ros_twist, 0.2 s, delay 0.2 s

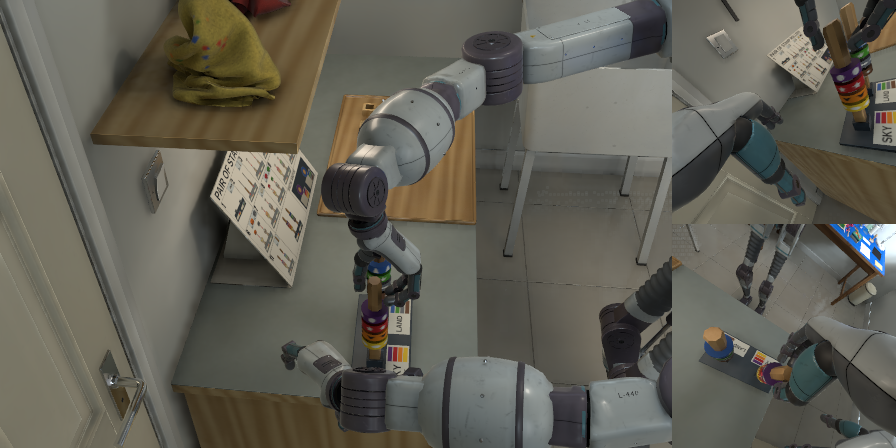R 678 322 239, 34 1 -94, -94 1 -34, 37, tips 21 29 153, 34 87 155, 9 87 154. L 764 486 144, 17 -18 -97, -67 70 -25, 119, tips 22 14 152, 30 -130 154, 6 -130 154. Base. Camera 601 1229 1225, 12 -73 -67, -99 -12 -4

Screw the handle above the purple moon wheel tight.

right_twist: {linear: {x: -0.001, y: -0.004, z: -0.001}, angular: {x: -0.04, y: 0.01, z: 1.38}}
right_gripper: {position: 0.037}
right_thumb: {thumb_x: 0.000, thumb_y: 0.000, thumb_z: 0.000}
right_index: {index_x: 0.000, index_y: 0.000, index_z: 0.000}
right_middle: {middle_x: 0.000, middle_y: 0.000, middle_z: 0.000}
left_twist: {linear: {x: 0.000, y: 0.000, z: 0.000}, angular: {x: 0.00, y: 0.00, z: 0.00}}
left_gripper: {position: 0.119}
left_thumb: {thumb_x: 0.000, thumb_y: 0.000, thumb_z: 0.000}
left_index: {index_x: 0.000, index_y: 0.000, index_z: 0.000}
left_middle: {middle_x: 0.000, middle_y: 0.000, middle_z: 0.000}
cmd_vel: {linear: {x: 0.000, y: 0.000}, angular: {z: 0.00}}
